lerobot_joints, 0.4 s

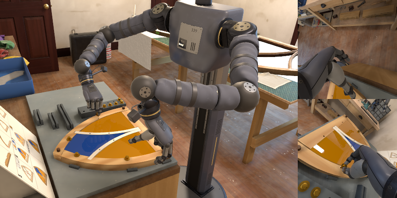R joints 50 55 -71 95 101 -53 -60, 479 -201 84, 0 4 -100, 12 99 4, 1, tips 15 35 124, 16 57 125, 6 45 63, -10 43 56, -22 42 51. L joints 67 38 -61 78 62 -115 154, 585 290 200, 18 -29 -94, 49 -80 34, 84, tips 3 26 116, 21 -73 126, 2 -74 126, -10 -40 67, -22 -39 60. Torso joints 830. Base. Camera 1041 787 761, -59 -66 -47, -76 65 3
{"right_j1.pos": 50.4, "right_j2.pos": 55.3, "right_j3.pos": -70.5, "right_j4.pos": 94.7, "right_j5.pos": 101.0, "right_j6.pos": -53.5, "right_j7.pos": -59.8, "right_grip.pos": 1, "right_thumb_x.pos": 15.2, "right_thumb_y.pos": 34.9, "right_thumb_z.pos": 124.3, "right_index_x.pos": 16.3, "right_index_y.pos": 56.9, "right_index_z.pos": 125.1, "right_middle_x.pos": 6.5, "right_middle_y.pos": 45.0, "right_middle_z.pos": 62.9, "right_ring_x.pos": -9.9, "right_ring_y.pos": 43.2, "right_ring_z.pos": 55.8, "right_little_x.pos": -21.8, "right_little_y.pos": 41.6, "right_little_z.pos": 50.9, "left_j1.pos": 67.3, "left_j2.pos": 37.6, "left_j3.pos": -61.5, "left_j4.pos": 78.3, "left_j5.pos": 61.7, "left_j6.pos": -115.1, "left_j7.pos": 153.8, "left_grip.pos": 87, "left_thumb_x.pos": 3.3, "left_thumb_y.pos": 25.6, "left_thumb_z.pos": 115.5, "left_index_x.pos": 21.0, "left_index_y.pos": -73.0, "left_index_z.pos": 125.6, "left_middle_x.pos": 2.3, "left_middle_y.pos": -73.8, "left_middle_z.pos": 126.2, "left_ring_x.pos": -9.8, "left_ring_y.pos": -40.2, "left_ring_z.pos": 66.6, "left_little_x.pos": -21.7, "left_little_y.pos": -39.3, "left_little_z.pos": 59.6, "t1.pos": 830.4, "forward.pos": 0.0, "left.pos": 0.0, "turn_left.pos": 0.0}

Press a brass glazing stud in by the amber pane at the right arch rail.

{"right_j1.pos": 50.1, "right_j2.pos": 55.2, "right_j3.pos": -70.6, "right_j4.pos": 94.6, "right_j5.pos": 100.9, "right_j6.pos": -53.1, "right_j7.pos": -60.2, "right_grip.pos": 0, "right_thumb_x.pos": 17.0, "right_thumb_y.pos": 45.8, "right_thumb_z.pos": 121.3, "right_index_x.pos": 17.9, "right_index_y.pos": 46.2, "right_index_z.pos": 121.2, "right_middle_x.pos": 6.4, "right_middle_y.pos": 45.0, "right_middle_z.pos": 63.5, "right_ring_x.pos": -10.0, "right_ring_y.pos": 43.5, "right_ring_z.pos": 55.7, "right_little_x.pos": -21.3, "right_little_y.pos": 41.3, "right_little_z.pos": 50.7, "left_j1.pos": 67.3, "left_j2.pos": 37.6, "left_j3.pos": -61.5, "left_j4.pos": 78.3, "left_j5.pos": 61.8, "left_j6.pos": -115.1, "left_j7.pos": 153.8, "left_grip.pos": 87, "left_thumb_x.pos": 2.6, "left_thumb_y.pos": 25.4, "left_thumb_z.pos": 115.1, "left_index_x.pos": 20.9, "left_index_y.pos": -72.8, "left_index_z.pos": 125.6, "left_middle_x.pos": 2.3, "left_middle_y.pos": -73.6, "left_middle_z.pos": 126.2, "left_ring_x.pos": -9.9, "left_ring_y.pos": -40.6, "left_ring_z.pos": 66.3, "left_little_x.pos": -21.2, "left_little_y.pos": -39.2, "left_little_z.pos": 58.9, "t1.pos": 830.4, "forward.pos": 0.0, "left.pos": 0.0, "turn_left.pos": 0.0}
